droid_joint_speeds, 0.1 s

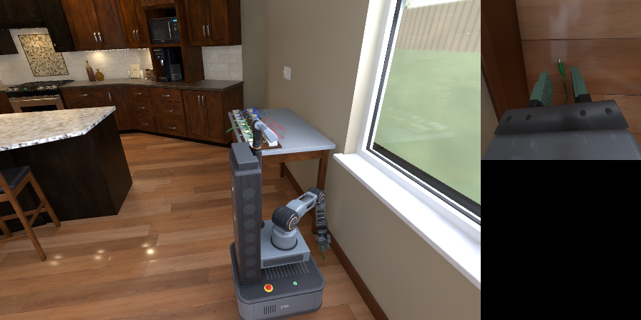R joints -34 84 79 -41 35 -27, 438 169 94, 5 -42 -91, -99 -14 1, 34. Torso joints 18. Base. Camera -324 -1024 1499, 13 89 -45, 99 -16 -4

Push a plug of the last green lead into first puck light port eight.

[0.09, 0.31, -0.22, -0.30, -0.13, 0.03, 0.76, 0.000, 0.000, 0.000, 0.00]
